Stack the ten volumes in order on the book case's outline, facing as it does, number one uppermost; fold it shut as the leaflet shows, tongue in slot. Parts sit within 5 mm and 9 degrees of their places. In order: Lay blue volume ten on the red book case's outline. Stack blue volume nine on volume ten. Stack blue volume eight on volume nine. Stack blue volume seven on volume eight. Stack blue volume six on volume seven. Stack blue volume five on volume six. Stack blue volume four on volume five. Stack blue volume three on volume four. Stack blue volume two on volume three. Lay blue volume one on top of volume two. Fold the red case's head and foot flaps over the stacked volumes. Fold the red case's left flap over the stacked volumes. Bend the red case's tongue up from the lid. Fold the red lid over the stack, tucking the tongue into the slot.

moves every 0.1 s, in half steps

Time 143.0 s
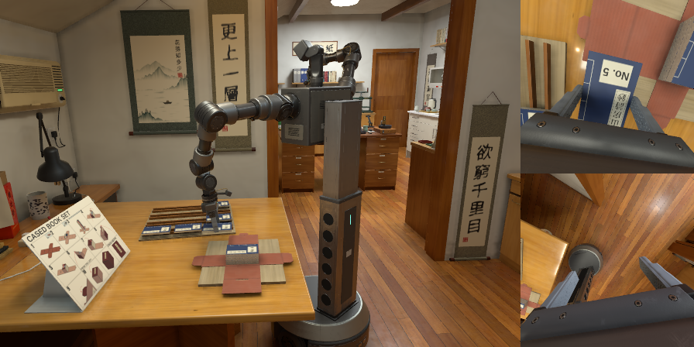C514 R589533842500600500572500569110e642455806 L452654611517599501506500400085e452528592

L566492412501502498500
L567496410
L567500407500502500500
L567504410
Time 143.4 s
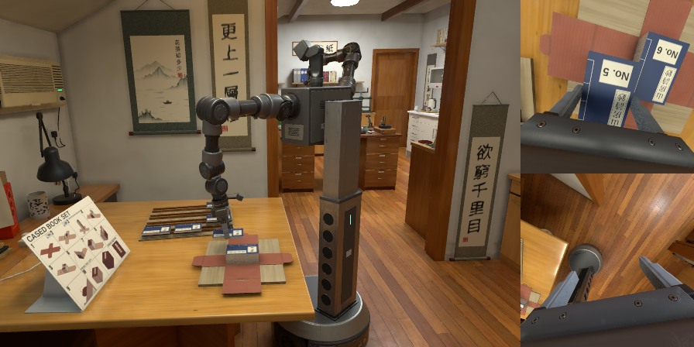C514 R589533842500600500572500569110e642455806 L466653592518598501505500400085e455522589

L567508410500502500500
L564512415500502500500
L557514423
L542518444
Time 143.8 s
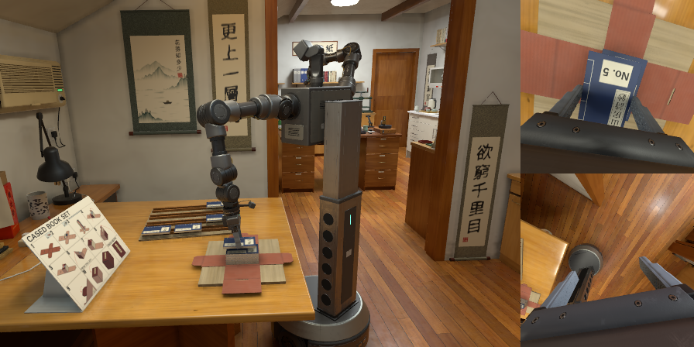C514 R589533842500600500572500569110e642455806 L478656575518598501504500400085e456525588

L523524470
L509522489
L502512497
hold
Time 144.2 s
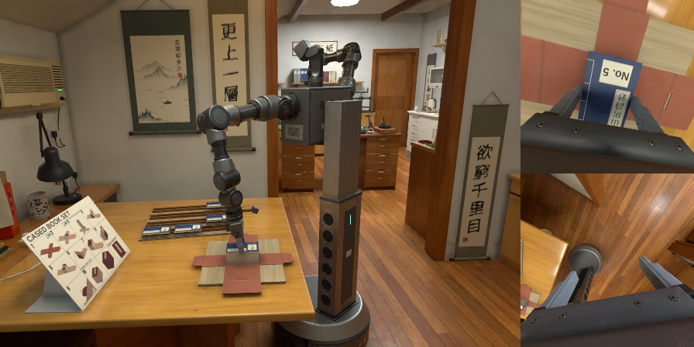C514 R589533842500600500572500569110e642455806 L480659572518598501504500400085e456531589

hold
L501500498500502500500
L499500497
L499500497498502499500
hold
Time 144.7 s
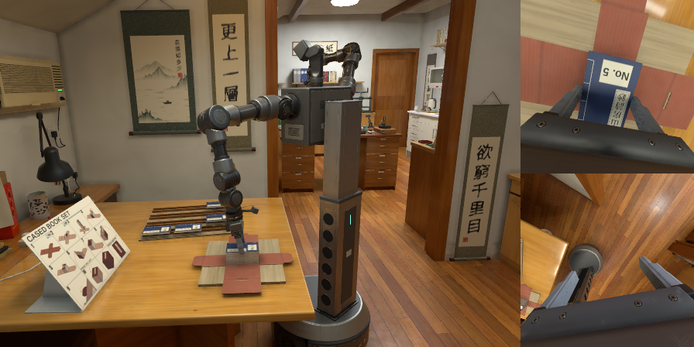C514 R589533842500600500572500569110e642455806 L480659572518598500503500400085e456531589

hold
hold
L500500500500500500514
hold
hold
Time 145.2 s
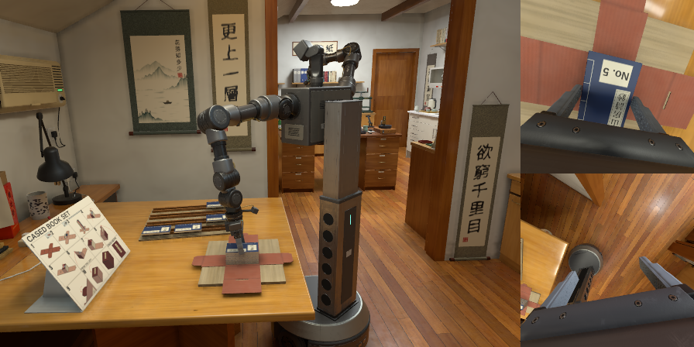C514 R589533842500600500572500569110e642455806 L480659572518598500503499400096e455531589

hold
L501488503
L500470507
L494464529
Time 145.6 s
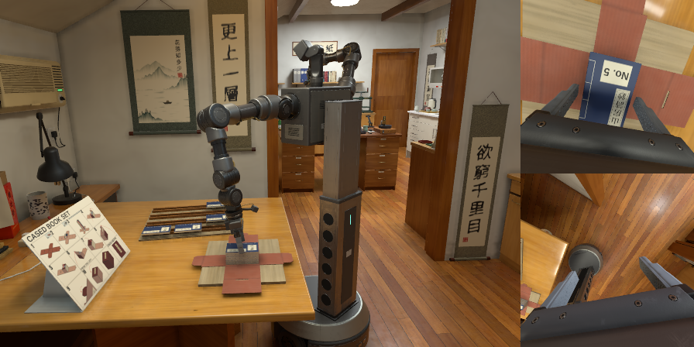C514 R589533842500600500572500569110e642455806 L480657573518598500503499400099e456528588

L482474564
L474484595500498500500
L469490608
L468494609501498498500
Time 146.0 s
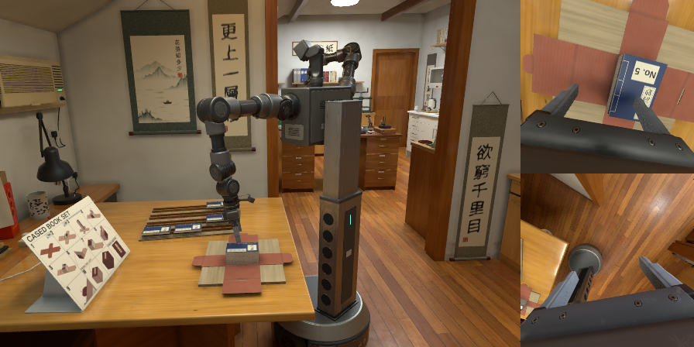C514 R590533842500600500572500569110e642455806 L476653587518598500504499400099e456522588

L468498609501498498500
L469502610502496501500
L471504609
L471506609500498500500
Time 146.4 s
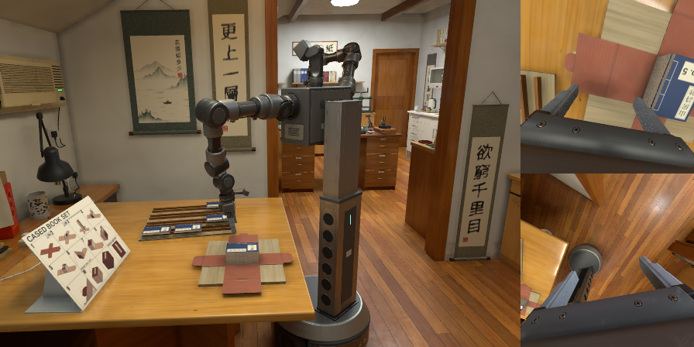C514 R589533842500600500572500569110e642455806 L469653612517598501506500400099e454525590

L469506610
L469506610500498500500
L468506612500496500500
L469506610e468556551
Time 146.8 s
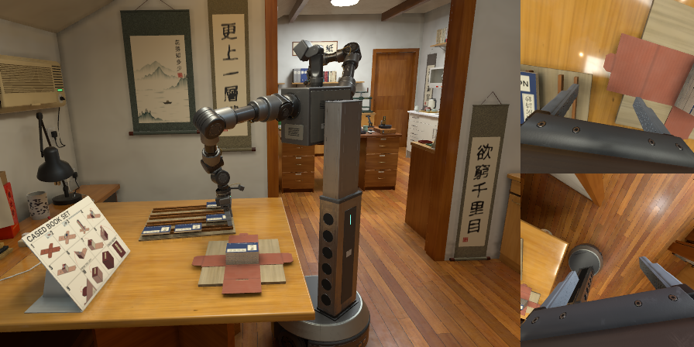C514 R589533842500600500572500569110e642455806 L463654635518598501507500400099e449536596

L468506609500498500500e465554561
L467506611e466554566
L469508610500498500500e469554570
L471506611500498500500e470550580
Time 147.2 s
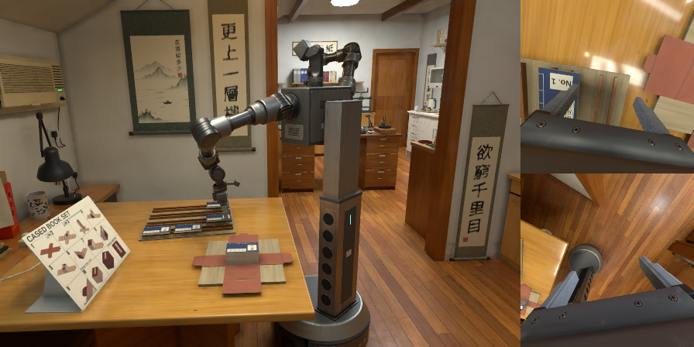C514 R589533842500600500572500569110e642455806 L456655658518598501509500400099e443547609

L469506610500498500500e472546584
L469506610500496500500e474540587
L471506609
L469504610
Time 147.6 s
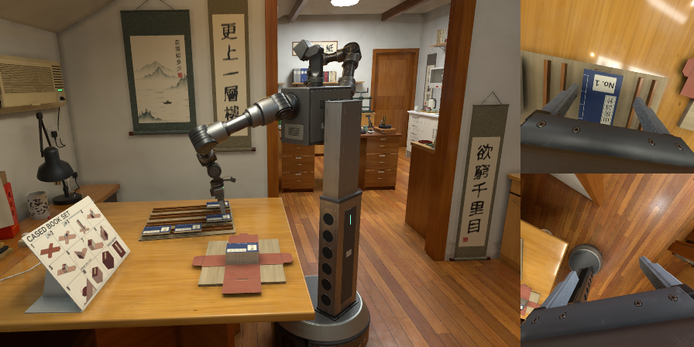C514 R589533842500600500572500569110e642455807 L450656680518598502511500401099e437556627

L469506610499498502500
L469506610
L469506608500498500500
L468506609502498501500
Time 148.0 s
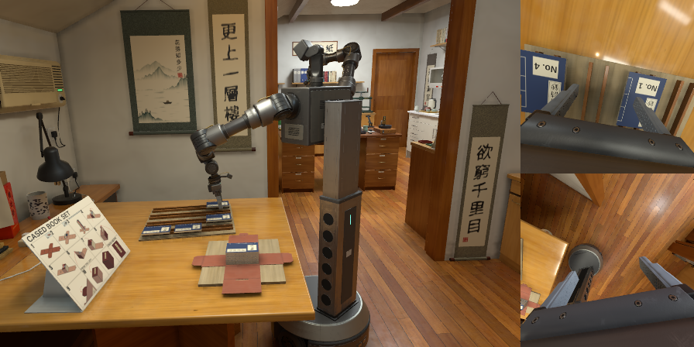C514 R589533842500600500572500569110e642455807 L444658700518598501512499401099e435562648

L471506609
L472506607499498502500
L471506600499498502500
L476512581
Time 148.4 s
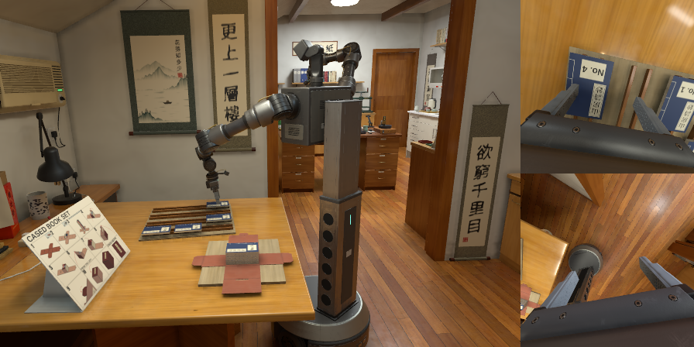C514 R589533842500600500572500569110e642455807 L437659725518598502513499401099e437564671

L486522550502498501500
L493522524
L497512505
hold
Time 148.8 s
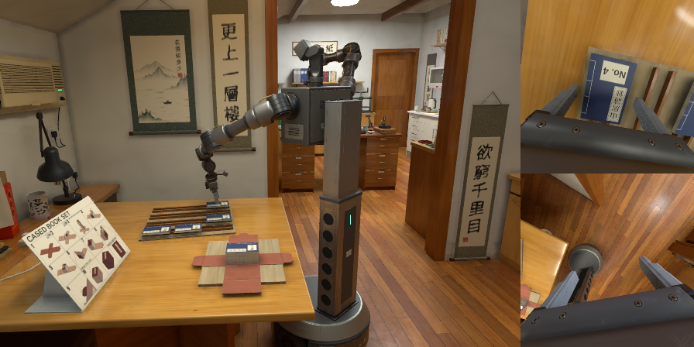C514 R589533842500600500572500569110e642455807 L435663732517598502514500401099e440565680

hold
hold
L500510500
L500522500
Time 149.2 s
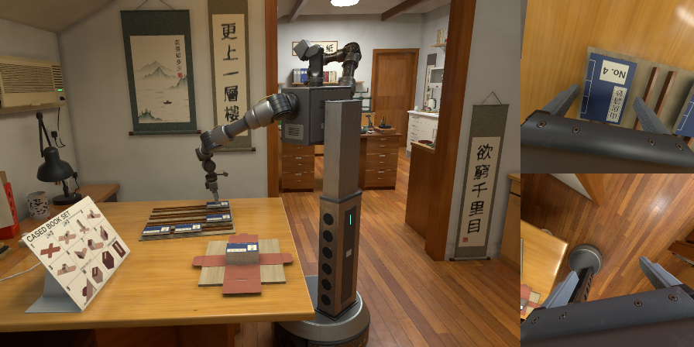C514 R589533842500600500572500569110e642455807 L435663732517598502514500401099e440566680

L500528500500498500500
L500526500
L500516500
hold
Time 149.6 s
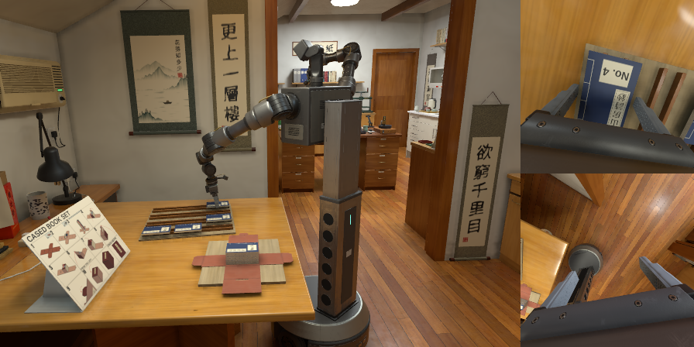C514 R589533842500600500572500569110e642455807 L435668732517598503515500401099e442568682

hold
hold
L500498500500500500483
hold
L500500500
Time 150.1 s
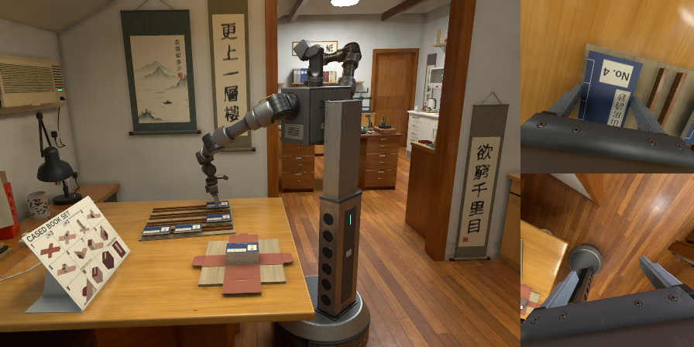C514 R589533842500600500572500569110e642455807 L435668732517598503515500401085e442568682

hold
L499490497
L499470494
L504460474
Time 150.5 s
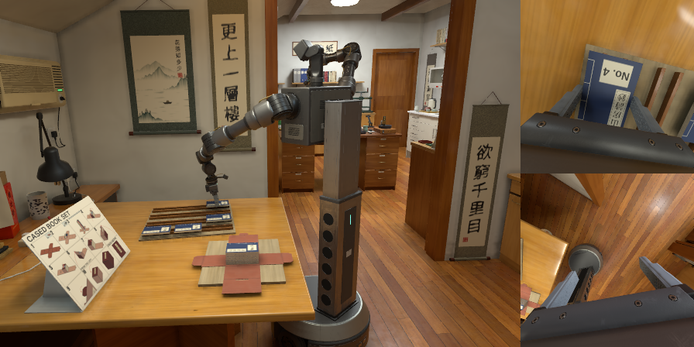C514 R589533842500600500572500569110e642455807 L435667732517598502515500401085e441567680

L518466436500502500500
L527480404e473484392
L529486391500504500500
L533488386
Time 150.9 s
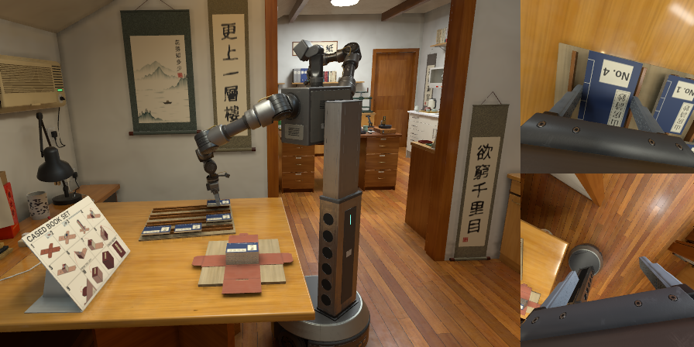C514 R589533842500600500572500569110e642455806 L439661715516599502514500401085e435564661

L533488386
L532488391501502498500
L532490391
L532490388500504500500
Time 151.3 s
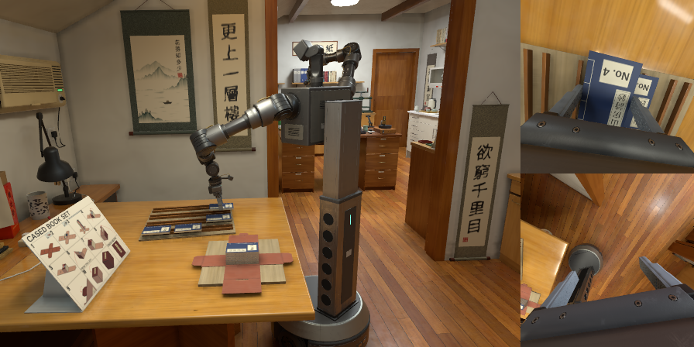C514 R589533842500600500572500569110e642455806 L446658692517599503512501401085e436560637

L532490388
L532488388498502499500
L532488388499502497500
L532488388501504498500
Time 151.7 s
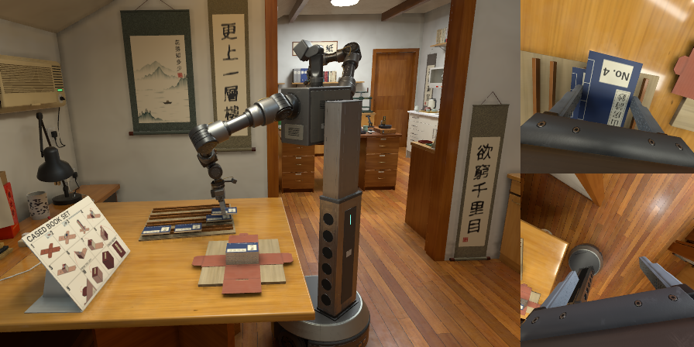C514 R589533842500600500572500569110e642455806 L452656669517599502510500401085e440552617

L532490391
L532490388500502500500
L532488388498502499500
L533488386
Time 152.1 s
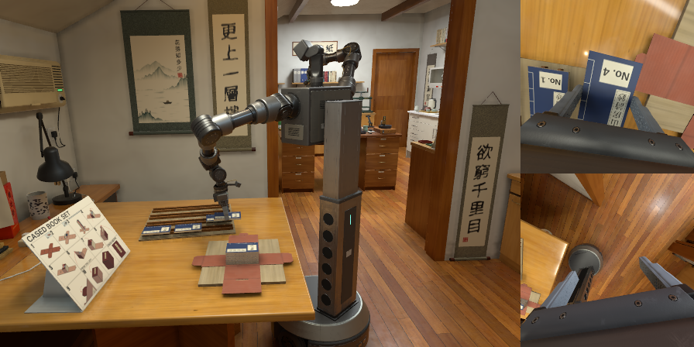C514 R589533842500600500572500569110e642455806 L458654649517599502508500400085e446541601

L532488391500504500500
L532488391
L532488388500502500500
L532490388500502500500
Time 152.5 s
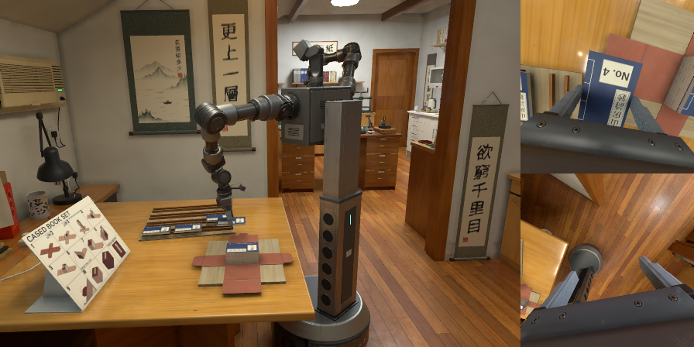C514 R589533842500600500572500569110e642455806 L466651623517599501506500400085e453528592

L531492390
L532496388500502500500
L532500388500502500500e517476484
L532504388500502500500
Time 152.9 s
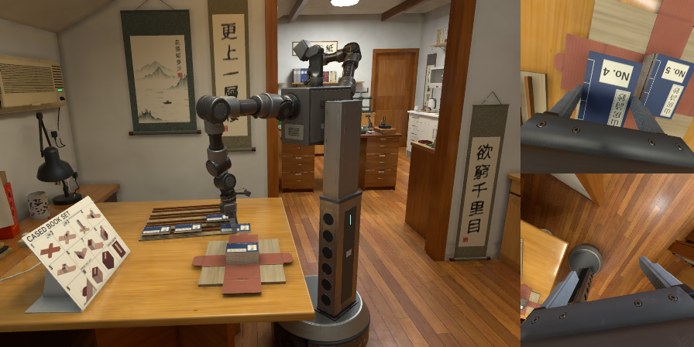C514 R589533842500600500572500569110e642455806 L472651599517599501505500400085e456520588

L529508391
L531512392
L528514402500502500500
L520518425
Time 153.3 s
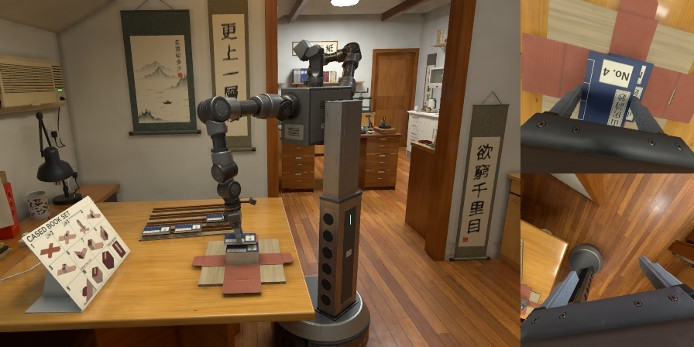C514 R589533842500600500572500569110e642455806 L478653580517599501504500400085e456523587

L512524458
L504524486
hold
L500502500
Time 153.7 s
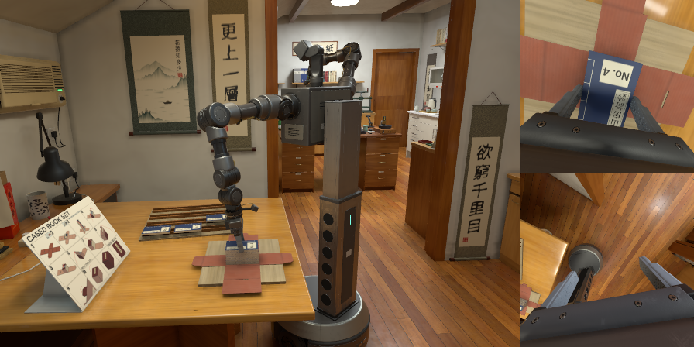C514 R589533842500600500572500569110e642455806 L480657572517599501503501400085e456529588

hold
hold
L500500500500500500514
hold
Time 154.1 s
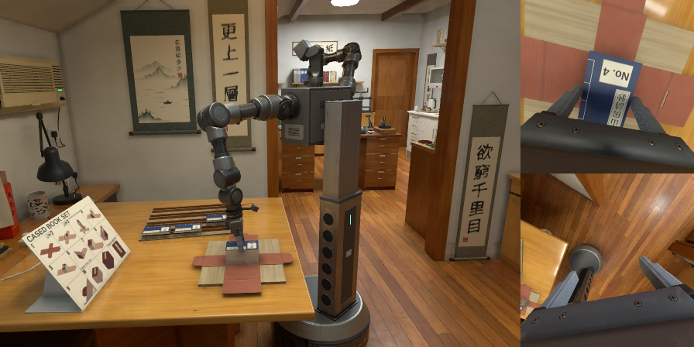C514 R589533842500600500572500569110e642455806 L480657572517599501503500400089e456529588

hold
hold
L502498501
L501482503
L494466510
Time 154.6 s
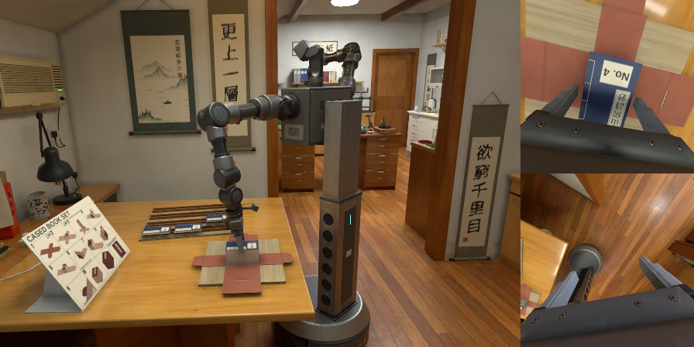C514 R589533842500600500572500569110e642455806 L480656572517599501503500400099e456527588

L470466533499498502500
L447478559498496499500
L429488576
L426492579500496500500
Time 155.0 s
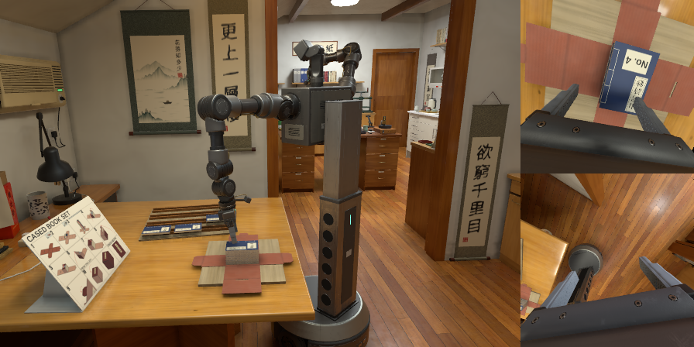C514 R590533842500600500572500569110e642455806 L473651580517599501505500400099e457519587

L423498579
L422502581500496500500
L425508580
L424512582500496500500
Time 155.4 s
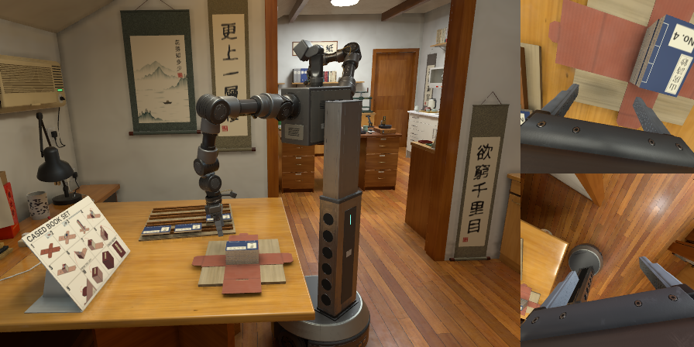C514 R589533842500600500572500569110e642455806 L455651599517599501508500400099e455521589

L424514582500496500500
L425514580500496500500
L425514580500496500500
L426514579
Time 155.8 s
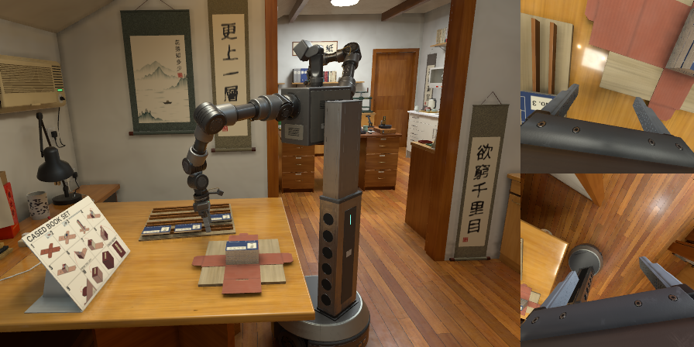C514 R589533842500600500572500569110e642455806 L439654616517599502511500401099e451531594

L425514580500496500500
L425514580e468554556
L424514582500496500500e463552567
L424514582
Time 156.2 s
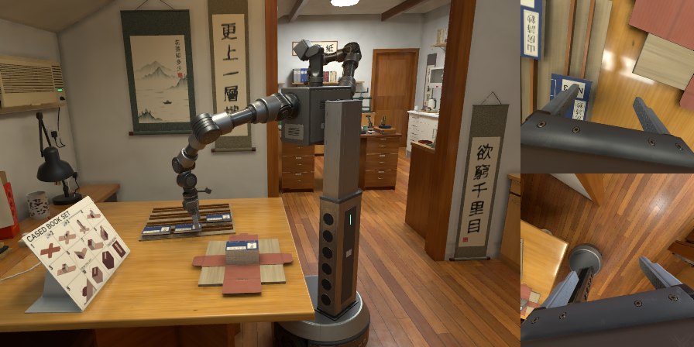C514 R589533842500600500572500569110e642455807 L423657632517598502513500401099e444542605

L430516575500498500500
L437516567500498500500
L456522545499498502500
L477526526499498502500
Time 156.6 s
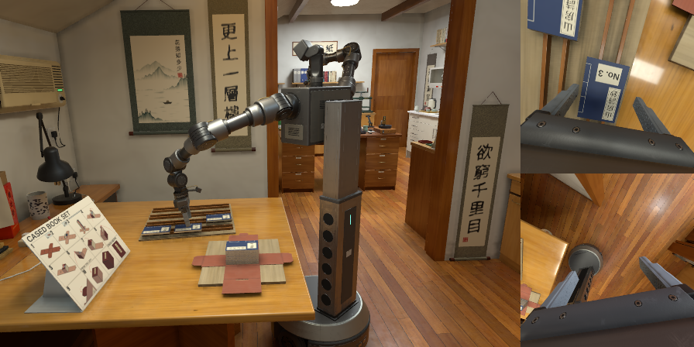C514 R589533842500600500572500569110e642455806 L411660645518598503515500401099e438552620

L491520506
L497508501
hold
hold
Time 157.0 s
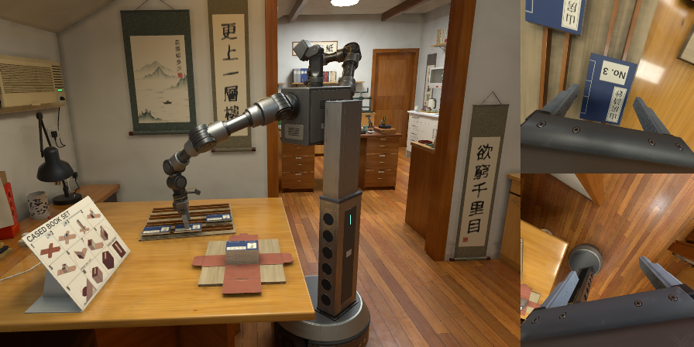C514 R589533842500600500572500569110e642455806 L409663647517599502515500401099e438554623

hold
L500510500
L500522500
L500526500
